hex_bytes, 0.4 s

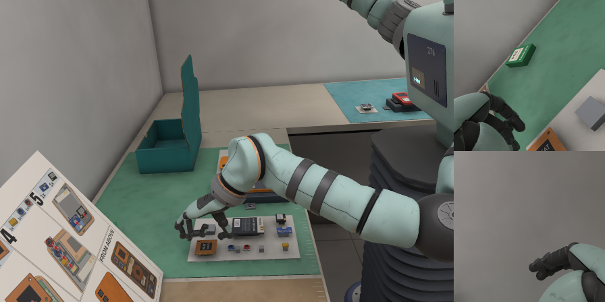R 82 32 890, -43 52 -74, -90 -17 40, 81, tips 13 -10 103, 18 89 104, 3 90 105. L -76 449 566, 0 100 0, 100 0 -5, 31, tips 13 -10 91, 13 -70 91, 5 -37 62. Camera 480, -3 42 90, 100 8 0

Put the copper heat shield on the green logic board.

8008008008008008000008008008008008008008008008008047F681A8008008009CC800800800800800800800800800
